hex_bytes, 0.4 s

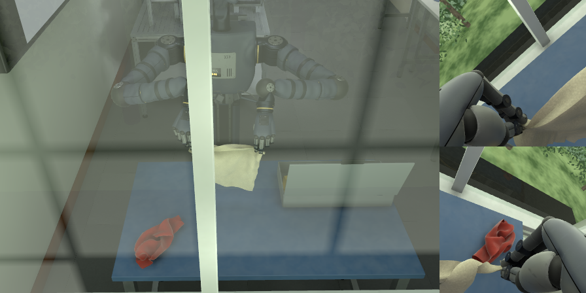R -122 961 1278, 0 100 0, -35 0 -94, 0, tips 16 41 125, 21 51 126, 5 40 122, -10 43 56, -22 42 51. L 127 982 1278, 0 100 0, 10 -1 99, 0, tips 12 -40 125, 24 -46 124, 6 -51 126, -10 -43 56, -22 -41 51. Base. Camera 1272, -1 60 80, 100 2 0

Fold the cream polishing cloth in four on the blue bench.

800800800800800800FFF800800800800800800800800800800800800800800800800800800800800800FFF800800800800800800800800800800800800800800800800800800
